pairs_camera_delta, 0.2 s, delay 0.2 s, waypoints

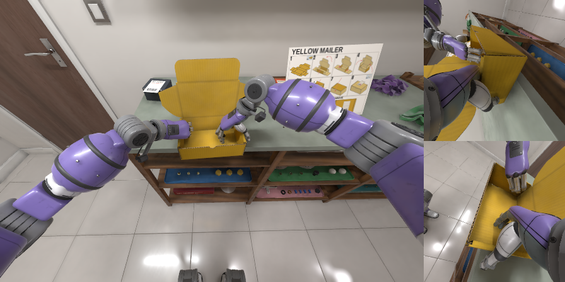R 88 -5 560, 28 65 71, -94 4 33, 87, tips 15 -7 124, 20 94 126, 4 95 125, -12 92 122. L -126 -36 576, -13 -11 99, -99 6 -12, 4, tips 16 -42 121, 20 -60 123, 5 -61 123, -12 -60 121. Base. Head 0 50. Camera 1316, 0 -64 -77

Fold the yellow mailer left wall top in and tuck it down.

R: position x=+1 y=+8 z=+7 rotation rx=+0.0 ry=+0.7 rz=-1.1 grip=-2 thumb thumb_x=+0 thumb_y=+5 thumb_z=+1 index index_x=+1 index_y=+4 index_z=+0 middle middle_x=+0 middle_y=+0 middle_z=+0 ring ring_x=+0 ring_y=+0 ring_z=+0 | L: position x=+3 y=+7 z=+13 rotation rx=+1.2 ry=+0.1 rz=+0.0 grip=-4 thumb thumb_x=+4 thumb_y=-28 thumb_z=-16 index index_x=+0 index_y=+15 index_z=-7 middle middle_x=+0 middle_y=+6 middle_z=-3 ring ring_x=+0 ring_y=+4 ring_z=-2 | base forward=+0 left=+0 turn_left=+0.0 | head pan=-0.3 tilt=-0.1
